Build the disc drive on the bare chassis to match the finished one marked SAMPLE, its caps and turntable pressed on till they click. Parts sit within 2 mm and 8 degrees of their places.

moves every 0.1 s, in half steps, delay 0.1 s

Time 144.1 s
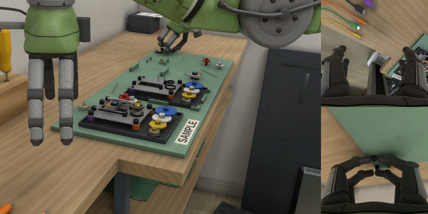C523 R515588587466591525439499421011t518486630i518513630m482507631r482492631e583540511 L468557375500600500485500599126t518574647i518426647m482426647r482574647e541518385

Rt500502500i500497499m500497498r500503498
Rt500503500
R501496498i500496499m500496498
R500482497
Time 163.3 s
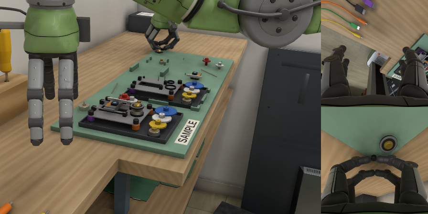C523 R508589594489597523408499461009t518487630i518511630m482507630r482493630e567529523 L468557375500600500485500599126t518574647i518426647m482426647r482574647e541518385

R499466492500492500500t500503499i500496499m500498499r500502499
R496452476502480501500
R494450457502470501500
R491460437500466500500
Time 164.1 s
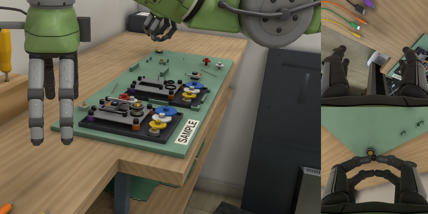C523 R504577573482596519429500430008t518487631i518511631m482507630r482493630e572535511 L468557375500600500485500599126t518574647i518426647m482426647r482574647e541518385

R487498416498464499500
R487498416498464499500
R489498414499464502500
R490500416497464500500
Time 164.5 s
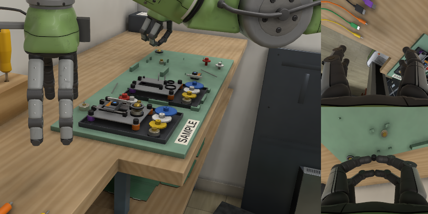C523 R500577555477596513450500413008t518487631i518511631m482507630r482493630e575538503 L468557375500600500485500599126t518574647i518426647m482426647r482574647e541518385

R490500416498464499500
R490500416500464500500
R490500416500464500500
R490500416497464500500
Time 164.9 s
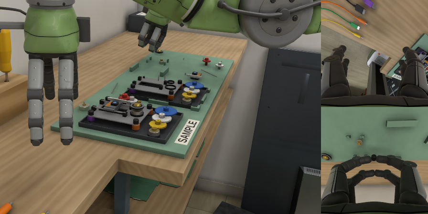C523 R497577536475596507476501403008t518487631i518511631m482507630r482493630e578540496 L468557375500600500485500599126t518574647i518426647m482426647r482574647e541518385

R490498416497464500500
R492498417500464500500
R493500415500464500500
R493498415497464500500
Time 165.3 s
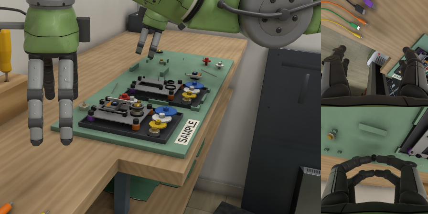C523 R494577517474597500503501400008t518487631i518511631m482507630r482493630e580540491 L468557375500600500485500599126t518574647i518426647m482426647r482574647e541518385

R493500418497464500500
R494506424500466500500
R497514433500470500500
R498522455497478500500
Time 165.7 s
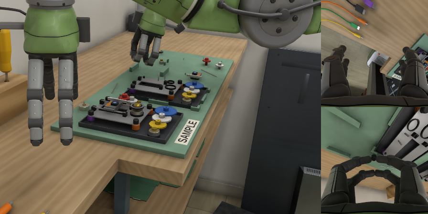C523 R492578499475597493529501404008t518487631i518511631m482507630r482493630e580541487 L468557375500600500485500599126t518574647i518426647m482426647r482574647e541518385

R500524477497484500500
R502516491
hold
hold
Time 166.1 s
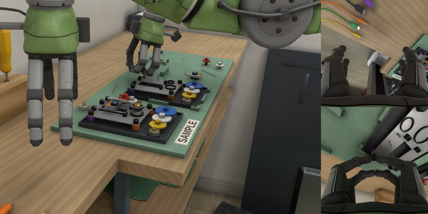C523 R492582494476597490539500408008t518487631i518511631m482507630r482493630e580542486 L468557375500600500485500599126t518574647i518426647m482426647r482574647e541518385

hold
hold
R500500500
R500502500
R503504500
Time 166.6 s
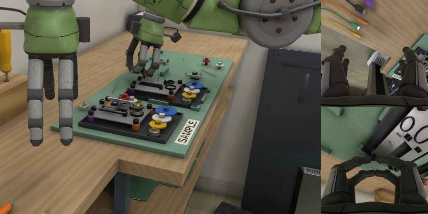C523 R492582494476597490538500408008t518487631i518511631m482507630r482493630e580542486 L468557375500600500485500599126t518574647i518426647m482426647r482574647e541518385

R503504500
R502506501
R502504501
R502502501
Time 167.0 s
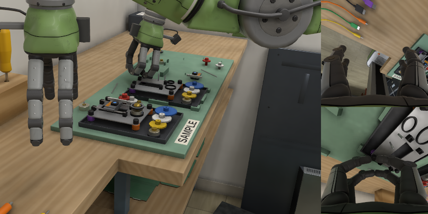C523 R492584494476597490538500408008t518487631i518511631m482507630r482493630e580542486 L468557375500600500485500599126t518574647i518426647m482426647r482574647e541518385

hold
hold
Rt500502499i500497498
Rt500501500i500499500m500499500r500501500
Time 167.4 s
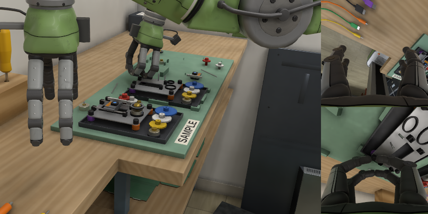C523 R492584494476597490538500408008t518487631i518511631m482507630r482493630e580542486 L468557375500600500485500599126t518574647i518426647m482426647r482574647e541518385

Rt500499500i500501500m500501500r500499500
Rt500498500m500502500r500498500
R503500500t500498500i500502500m500502500r500498500
Rt500497500i500503500m500503500r500497500
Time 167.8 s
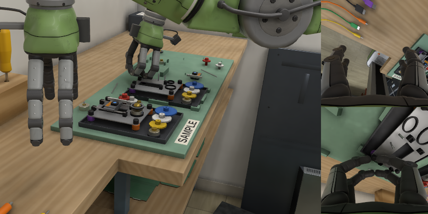C523 R492584494476597490538500408011t518485631i518512631m482508630r482492630e580542486 L468557375500600500485500599126t518574647i518426647m482426647r482574647e541518385

Rt500496500i500504500m500504500r500496500
Rt500498499m500506500r500493500
Rt500501499m500506500
Rt500502500
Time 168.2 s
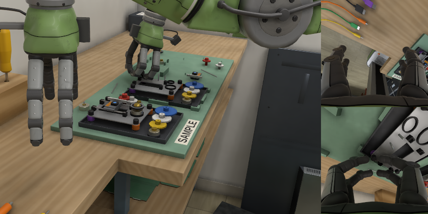C523 R492584494476597490538500408018t518483630i518516631m482514630r482486630e580542486 L468557375500600500485500599126t518574647i518426647m482426647r482574647e541518385

Ri500500499
R503494502
R503490502t500504500i500496500m500498501r500502501
Rt500506500i500495500m500496501r500504501
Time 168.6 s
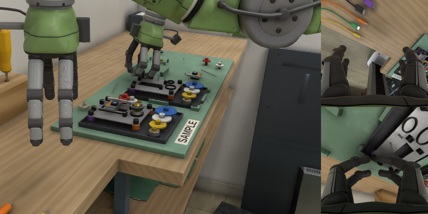C523 R492583495476597490538500408015t518485631i518516631m482516630r482485630e580542486 L468557375500600500485500599126t518574647i518426647m482426647r482574647e541518385

Ri500495500m500495500r500505500
Rt500504500i500495500m500495500r500505500
Rt500498500i500495500m500495500r500505500
R503498500i500500499m500495500r500505500
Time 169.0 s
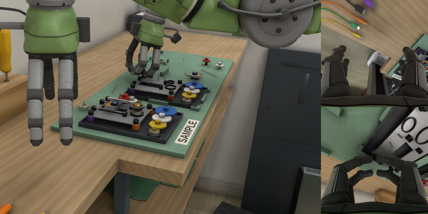C523 R492583495476597490538500408006t518489631i518511631m482510631r482490631e580542486 L468557375500600500485500599126t518574647i518426647m482426647r482574647e541518385

Ri500500499m500495500r500505500
Rt500501499i500498499m500499499r500501499
Rt500504498i500494498m500496497r500504497
Rt500506497i500491496m500494495r500506495
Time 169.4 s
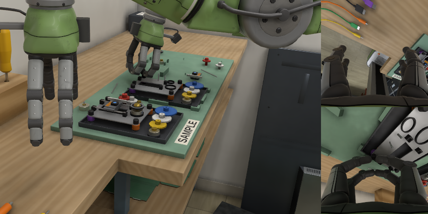C523 R492583495476597490538500408006t518488631i518510631m482507630r482493630e580542486 L468557375500600500485500599126t518574647i518426647m482426647r482574647e541518385

Rt500501500i500499500m500499500r500501500
Rt500503499i500496498m500496499r500504499
Rt500506497i500492496m500493497r500507497
Rt500507496i500490494m500491495r500509495
R502500501
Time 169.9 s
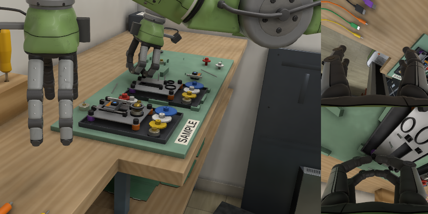C523 R492583495476597490538500408006t518488631i518510631m482506630r482494630e580542486 L468557375500600500485500599126t518574647i518426647m482426647r482574647e541518385

R502504501t500508496i500489494m500491495r500509495
R502508501
R503512500
R503514500
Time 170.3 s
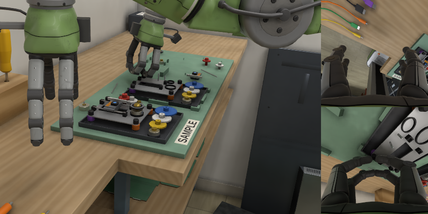C523 R492583495476596490538500408006t518488631i518510631m482506630r482494630e580542486 L469557375500600500485500599126t518574647i518426647m482426647r482574647e541518385

R502514501
hold
R503506500
R503502500
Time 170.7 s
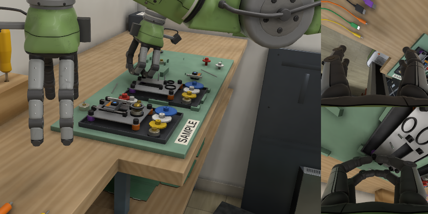C523 R492583495476597490538500408006t518489631i518511630m482506630r482494630e580542486 L468557375500600500485500599126t518574647i518426647m482426647r482574647e541518385

R502498501
R503496500
R503496500
hold
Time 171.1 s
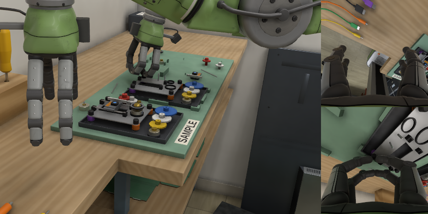C523 R492583495476597490538500408006t518489631i518510631m482506630r482494630e580542486 L468557375500600500485500599126t518574647i518426647m482426647r482574647e541518385

hold
R502500501t501505496i500491495m500493496r500507496
Rt500502499i500497499m500498499r500503499
Rt500499500i500501500m500501500r500499500
Rt500498500
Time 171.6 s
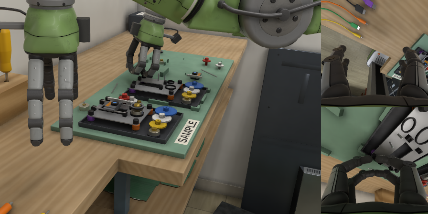C523 R492583495476597490538500408006t518489631i518510631m482507630r482494631e580542486 L468557375500600500485500599126t518574647i518426647m482426647r482574647e541518385

Rt500497500i500503500m500502500r500498500
Rt500497500i500503500m500502500r500498500
Rt500495500i500506500m500507500r500493500
Rt500497500i500504500m500507500r500492500
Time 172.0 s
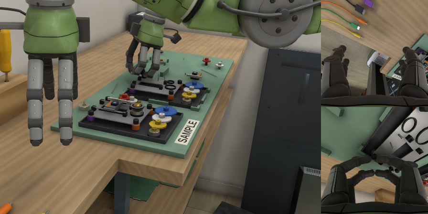C523 R492583495476597490538500408013t518485631i518514631m482510630r482491631e580542486 L468557375500600500485500599126t518574647i518426647m482426647r482574647e541518385

Rt500499499m500506500
Ri500501499
Ri500500499
Rm500501500
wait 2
R503480500
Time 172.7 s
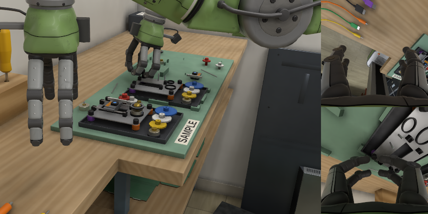C523 R492583495476597490538500408017t518484630i518516630m482516631r482484631e580542486 L468557375500600500485500599126t518574647i518426647m482426647r482574647e541518385

R503458502
R507446513
R512444527
R515464542
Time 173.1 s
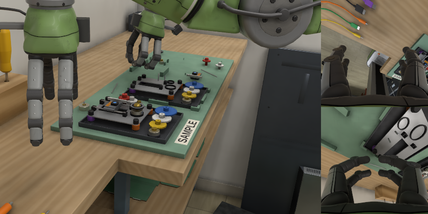C523 R493574497475596490538500408017t518484630i518516630m482516631r482484631e579539487 L468557375500600500485500599126t518574647i518426647m482426647r482574647e541518385

R516486548
R511498531
R507500511
hold
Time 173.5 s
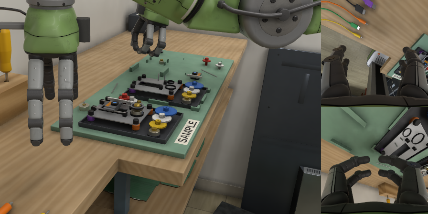C523 R495571504476596489538499408017t518484630i518516630m482516631r482484631e579538489 L468557375500600500485500599126t518574647i518426647m482426647r482574647e541518385

hold
hold
hold
R502498501t500498502i500502502m500502502r500497502
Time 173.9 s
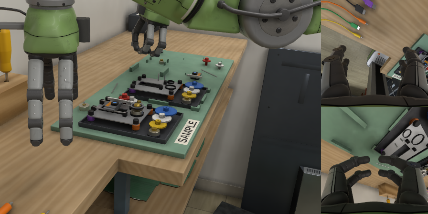C523 R495571504476597490538500408017t518484630i518516630m482516631r482484631e579538489 L468557375500600500485500599126t518574647i518426647m482426647r482574647e541518385

Rt500486511i500514511m500514511r500486511
Rt500468518i500535518m500535518r500464518
Rt500455514i500548514m500548514r500452514
Rt500460505i500543505m500543505r500457505
Rt500472498i500527498m500528498r500473498
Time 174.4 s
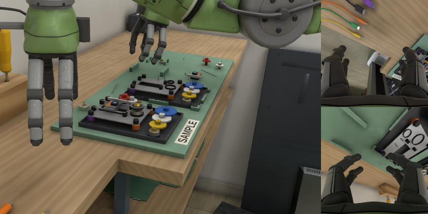C523 R495571504476597490538500408093t518446649i518555649m482555649r482445649e579538489 L468557375500600500485500599126t518574647i518426647m482426647r482574647e541518385

Rt500486498i500512498
Rm500505499
hold
Rr500499500
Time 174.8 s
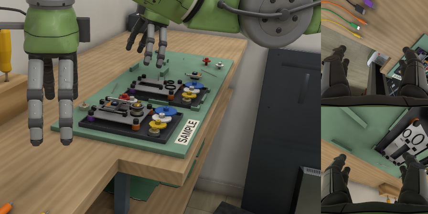C523 R495571504476597490538500408126t518426646i518574647m482574646r482427646e579538489 L468557375500600500485500599126t518574647i518426647m482426647r482574647e541518385

R504498508500492500500t500511500i500494500m500493500r500506500
R508498522501480498500t500513500i500488500m500488500r500512500
R511498534501470498500t500512500i500488500m500488500r500512500
R513500538501466498500t500507500i500489500m500489500r500511500
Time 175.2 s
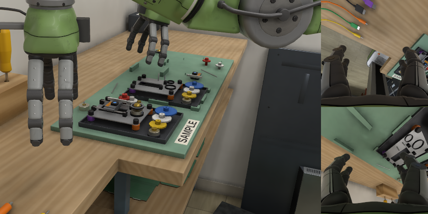C523 R496571508478597487550500414109t518438647i518563647m482563647r482437647e578537491 L468557375500600500485500599126t518574647i518426647m482426647r482574647e541518385

R515502540501466498500t500506500i500489500m500489500r500512500
R515502540501464498500t500505500i500489500m500488500r500512500
R515502540503464500500t500505500i500489500m500489500r500511500
R515500540503466500500t500506500i500489500m500489500r500512500
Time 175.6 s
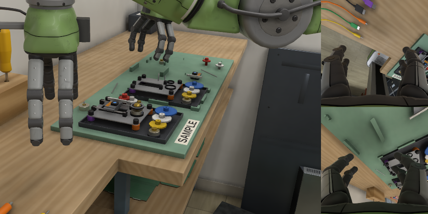C523 R499571517483597483572500431090t518445647i518551647m482550647r482450647e576534496 L468557375500600500485500599126t518574647i518426647m482426647r482574647e541518385

R515502540502466497500t500507500i500489500m500488500r500512500
R515502540504464498500t500508500i500489500m500488500r500512500
R515502540503464500500t500509500i500488500m500488500r500512500
R515500540503464500500t500509500i500488500m500488500r500512500
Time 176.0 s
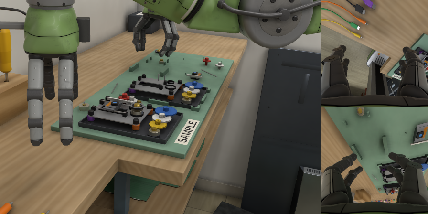C523 R502572525489598481588500452068t518454647i518538647m482537647r482464647e574529500 L468557375500600500485500599126t518574647i518426647m482426647r482574647e541518385

R515502540503464500500t500509500i500488500m500488500r500512500
R516502541503466500500t500510500i500487500m500488500r500512500
R517504539504466498500t500512500i500489500m500489500r500506500
R516506541503464500500t500512500i500494500m500494500r500506500
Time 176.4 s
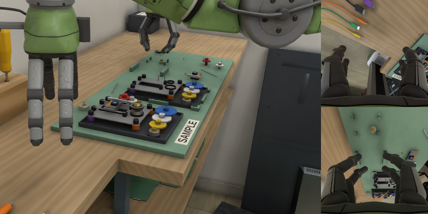C523 R506573534495598480597500477041t518466647i518523647m482523647r482477647e572525504 L468557375500600500485500599126t518574647i518426647m482426647r482574647e541518385

R515512540503464500500t500513500i500496500m500496500
R514518537504464501500t500502499i500495499m500496499r500505499
R513526528504466501500t500505498i500490497m500491497r500510497
R510532516503472500500t500504500i500500499m500500499r500501500
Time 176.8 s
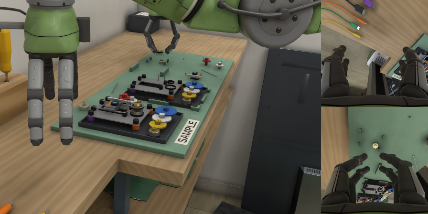C523 R509577542501598482600500505026t518475646i518517646m482517646r482482646e570523508 L468557375500600500485500599126t518574647i518426647m482426647r482574647e541518385

R507526508502482501500t500506499i500497499m500496499r500504499
R503510502502492501500t500507499i500494498m500493498r500506498
Rt500499500i500503501m500503501r500497501
Rt500499501
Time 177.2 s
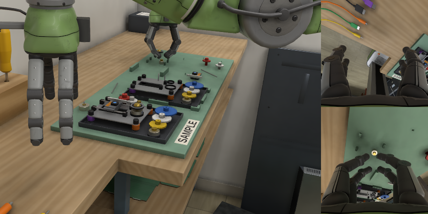C523 R509581543502598482599500514014t518483645i518513645m482512644r482487645e570524508 L468557375500600500485500599126t518574647i518426647m482426647r482574647e541518385

Rr500493502
hold
R503500500
R501500498
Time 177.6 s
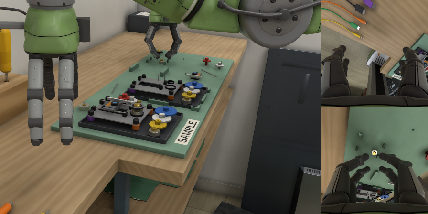C523 R509581543502598483599500513022t518480646i518519646m482519646r482481647e570524508 L468557375500600500485500599126t518574647i518426647m482426647r482574647e541518385

hold
hold
hold
R504508498
R504516498
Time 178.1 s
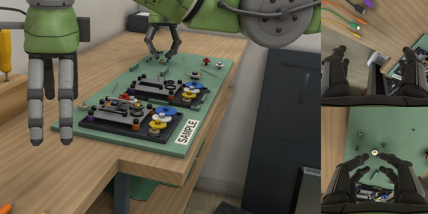C523 R509581543502598483599500513023t518480646i518519646m482519646r482481647e570524508 L468557375500600500485500599126t518574647i518426647m482426647r482574647e541518385

R501518498
R500514500
R503510500
R503506500
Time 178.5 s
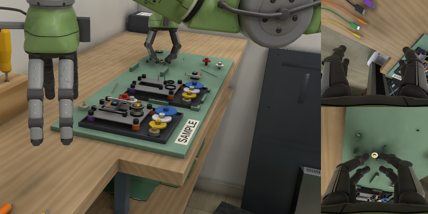C523 R509585543502598482599500513023t518480646i518519646m482519646r482481647e570526508 L468557375500600500485500599126t518574647i518426647m482426647r482574647e541518385

hold
hold
Rt500502500i500498500m500498500r500503500
Rt500505500i500496500m500496500r500505500
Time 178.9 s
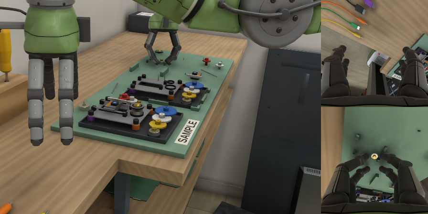C523 R509585543502598483599500513022t518481646i518519646m482519646r482481647e570526508 L468557375500600500485500599126t518574647i518426647m482426647r482574647e541518385

hold
Rt500505500i500495500m500496500r500505500
Ri500495500m500496500
Rt500502499i500496499m500497499r500504499
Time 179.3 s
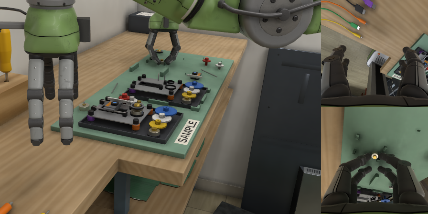C523 R509585543502598483599500513015t518486647i518517647m482514646r482486647e570526508 L468557375500600500485500599126t518574647i518426647m482426647r482574647e541518385

R501498498t500502499i500495498m500497499r500504498
R501484498500504500500t500503499i500494498m500497499r500504499
R501468496500510500500e501482498 Le497502500
R502456481500520500500i500496499
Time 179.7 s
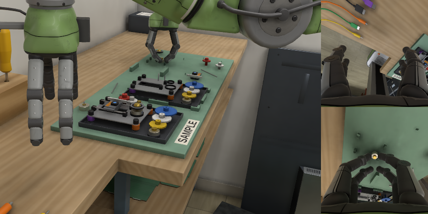C523 R509582542502598483600500510013t518487646i518515646m482511645r482490645e571524508 L468557375500600500485500599126t518574647i518426647m482426647r482574647e541518385

R503454464500530500500
R504464447500536500500
R504474437500536500500
R505486435497536500500
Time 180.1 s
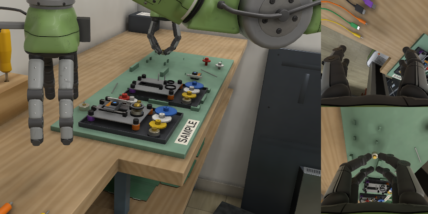C523 R509574532497599484599501485013t518487646i518515646m482510645r482491645e575526501 L468557375500600500485500599126t518574647i518426647m482426647r482574647e541518385

R504492434497536500500
R505498433498534499500
R507500434498534499500
R507500437498536499500
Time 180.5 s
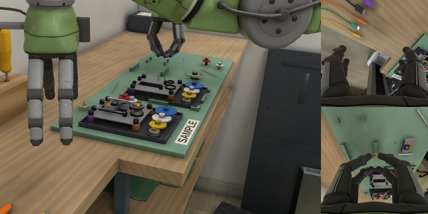C523 R510573517492599485591501459013t518487646i518515646m482510645r482491645e581531494 L468557375500600500485500599126t518574647i518426647m482426647r482574647e541518385

R505498435497536500500
R505498435499536502500
R507500437500536500500
R507500437498534499500
